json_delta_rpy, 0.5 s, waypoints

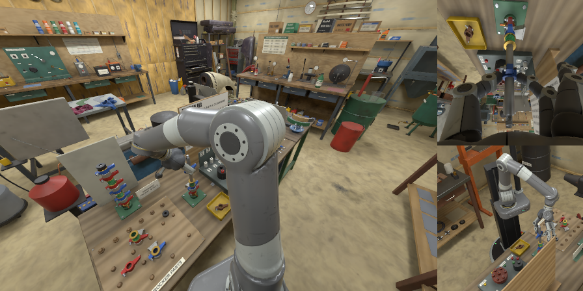R 560 45 239, 23 -49 -84, 92 39 2, 27, tips 0 -28 176, 30 101 174, 0 23 178, -30 94 176. Camera 20 121 769, 73 -33 -60, -41 -91 0

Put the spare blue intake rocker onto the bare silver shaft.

{"arm": {"position": {"x": 0.5, "y": 0.2, "z": -72.9}, "rotation": {"roll": 0.2, "pitch": -0.1, "yaw": 0.1}, "grip": 0.08, "thumb": {"thumb_x": 0.0, "thumb_y": 7.4, "thumb_z": -2.7}, "index": {"index_x": 0.0, "index_y": -0.4, "index_z": 0.2}, "middle": {"middle_x": 0.0, "middle_y": -11.1, "middle_z": -3.7}, "ring": {"ring_x": 0.0, "ring_y": 0.1, "ring_z": -0.1}}}
